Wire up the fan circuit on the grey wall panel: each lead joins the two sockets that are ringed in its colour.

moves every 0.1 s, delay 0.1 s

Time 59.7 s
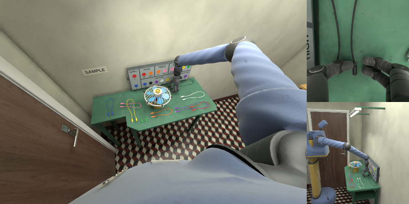C553 R554710452495600498540500409021t500477658i515521660m485521660e609562376 E488553

hold
hold
R500501499
R500503499
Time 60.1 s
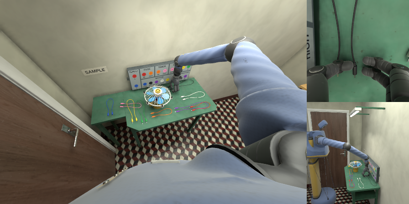C553 R554710452495600498540500409021t500477658i515521660m485521660e609562376 E488553

R499503499
R499498499
hold
hold
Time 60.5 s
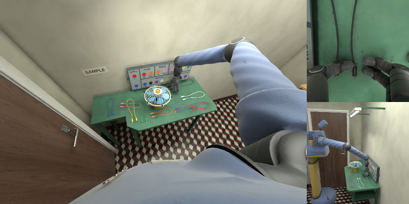C553 R555711452496600498540500409021t500477658i515521660m485521660e608562377 E488553

hold
hold
Ri500500501
Rt500503500i500498501m500498500
Rt500506500i500495500m500495500
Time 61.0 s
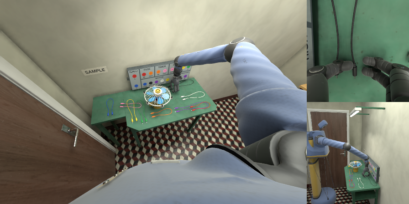C553 R555711452496600498540500409020t500478658i515521660m485521660e608562376 E488553

Rt500505500i500495500
Rt500504500i500495500m500495500
Rt500503500i500495500m500495500
Rt500503500i500495500m500495500
